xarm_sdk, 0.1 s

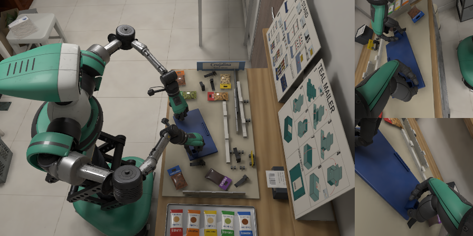R 525 -1 844, 9 -19 -98, 86 50 -2, 19, tips 10 20 125, 22 53 122, 7 56 123, -10 43 56, -22 41 51. L 421 197 851, -11 22 -97, -50 83 25, 11, tips 9 -34 123, 20 -47 119, 3 -73 128, -16 -65 124, -28 -58 109. Base. Camera 576 -680 2079, -10 57 -82, 100 6 -7
right.set_servo_cartesian([524.6, -0.7, 843.9, -179.0, 11.8, 120.4])
right.set_gripper_position(168)
right.move_thumb(9.7, 20.3, 124.7)
right.move_index(22.1, 52.8, 121.9)
right.move_middle(6.5, 55.7, 123.5)
right.move_ring(-10.3, 43.0, 55.6)
right.move_little(-21.8, 41.4, 50.6)
left.set_servo_cartesian([420.8, 197.2, 851.3, 165.7, 1.1, -149.2])
left.set_gripper_position(99)
left.move_thumb(8.9, -33.9, 122.7)
left.move_index(20.0, -47.3, 119.3)
left.move_middle(3.4, -72.8, 128.2)
left.move_ring(-15.6, -65.4, 124.3)
left.move_little(-27.9, -57.9, 109.3)
base.move(0.0, 0.0, 0.0)

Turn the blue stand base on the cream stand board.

right.set_servo_cartesian([539.3, 11.8, 845.5, -180.1, 11.6, 128.7])
right.set_gripper_position(39)
right.move_thumb(17.9, 60.9, 110.7)
right.move_index(21.4, 48.6, 119.8)
right.move_middle(5.5, 46.0, 117.9)
right.move_ring(-10.6, 42.5, 55.9)
right.move_little(-21.3, 41.3, 50.7)
left.set_servo_cartesian([394.4, 185.0, 848.0, 164.8, -0.2, -141.2])
left.set_gripper_position(0)
left.move_thumb(17.7, -61.2, 110.8)
left.move_index(19.8, -48.0, 119.3)
left.move_middle(4.5, -50.5, 120.7)
left.move_ring(-12.4, -55.8, 121.7)
base.move(-0.1, 0.0, 0.0)
